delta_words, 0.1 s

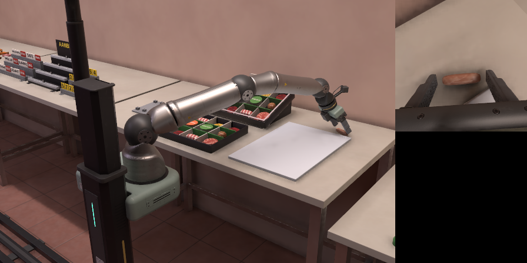R 577 729 1731, 53 83 19, 35 -1 -94, 78. Base. Camera 762, -1 39 92, 100 3 0

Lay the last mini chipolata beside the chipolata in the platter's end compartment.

R down 4
